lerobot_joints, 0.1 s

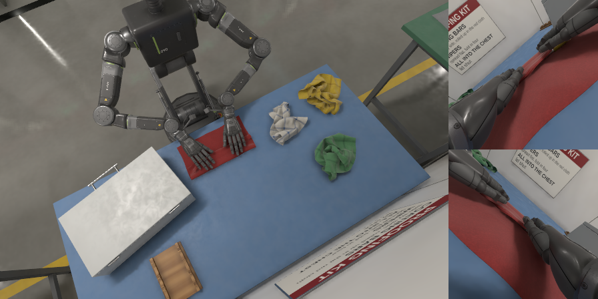R joints 60 40 -83 100 9 -47 73, 563 -106 820, 33 12 -94, 90 24 35, 29, tips 55 104 74, 27 143 96, 4 151 105, -17 145 97, -40 123 85. L joints 63 33 -88 98 7 -52 80, 562 60 817, 33 -12 -94, -91 22 -35, 30, tips 56 -104 74, 27 -144 97, 5 -153 102, -17 -145 97, -40 -123 85. Torso joints 286. Base. Camera 1054 -152 2019, -36 12 -92, 46 88 -6
{"right_j1.pos": 59.5, "right_j2.pos": 40.1, "right_j3.pos": -82.5, "right_j4.pos": 100.2, "right_j5.pos": 8.7, "right_j6.pos": -46.9, "right_j7.pos": 72.5, "right_grip.pos": 30, "right_thumb_x.pos": 55.3, "right_thumb_y.pos": 103.7, "right_thumb_z.pos": 74.4, "right_index_x.pos": 27.2, "right_index_y.pos": 143.3, "right_index_z.pos": 96.4, "right_middle_x.pos": 4.3, "right_middle_y.pos": 151.3, "right_middle_z.pos": 104.9, "right_ring_x.pos": -17.4, "right_ring_y.pos": 144.8, "right_ring_z.pos": 97.3, "right_little_x.pos": -39.6, "right_little_y.pos": 122.7, "right_little_z.pos": 85.3, "left_j1.pos": 63.3, "left_j2.pos": 33.1, "left_j3.pos": -88.2, "left_j4.pos": 98.0, "left_j5.pos": 6.6, "left_j6.pos": -52.2, "left_j7.pos": 79.5, "left_grip.pos": 31, "left_thumb_x.pos": 55.6, "left_thumb_y.pos": -103.7, "left_thumb_z.pos": 74.2, "left_index_x.pos": 26.6, "left_index_y.pos": -143.6, "left_index_z.pos": 96.5, "left_middle_x.pos": 4.8, "left_middle_y.pos": -153.1, "left_middle_z.pos": 102.1, "left_ring_x.pos": -17.4, "left_ring_y.pos": -144.8, "left_ring_z.pos": 97.2, "left_little_x.pos": -39.8, "left_little_y.pos": -122.5, "left_little_z.pos": 84.9, "t1.pos": 286.2, "forward.pos": 0.0, "left.pos": 0.0, "turn_left.pos": 0.0}

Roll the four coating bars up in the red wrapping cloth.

{"right_j1.pos": 58.9, "right_j2.pos": 39.6, "right_j3.pos": -82.5, "right_j4.pos": 99.1, "right_j5.pos": 8.2, "right_j6.pos": -46.3, "right_j7.pos": 72.6, "right_grip.pos": 29, "right_thumb_x.pos": 55.3, "right_thumb_y.pos": 103.7, "right_thumb_z.pos": 74.5, "right_index_x.pos": 27.2, "right_index_y.pos": 143.1, "right_index_z.pos": 96.6, "right_middle_x.pos": 4.3, "right_middle_y.pos": 154.3, "right_middle_z.pos": 99.9, "right_ring_x.pos": -17.3, "right_ring_y.pos": 144.8, "right_ring_z.pos": 97.3, "right_little_x.pos": -39.4, "right_little_y.pos": 123.2, "right_little_z.pos": 85.0, "left_j1.pos": 62.8, "left_j2.pos": 32.8, "left_j3.pos": -88.2, "left_j4.pos": 97.2, "left_j5.pos": 5.9, "left_j6.pos": -51.6, "left_j7.pos": 79.7, "left_grip.pos": 30, "left_thumb_x.pos": 55.5, "left_thumb_y.pos": -103.7, "left_thumb_z.pos": 74.2, "left_index_x.pos": 26.5, "left_index_y.pos": -143.6, "left_index_z.pos": 96.6, "left_middle_x.pos": 4.8, "left_middle_y.pos": -153.1, "left_middle_z.pos": 102.0, "left_ring_x.pos": -17.4, "left_ring_y.pos": -144.8, "left_ring_z.pos": 97.3, "left_little_x.pos": -40.0, "left_little_y.pos": -122.6, "left_little_z.pos": 85.2, "t1.pos": 286.1, "forward.pos": -0.1, "left.pos": 0.0, "turn_left.pos": 0.0}
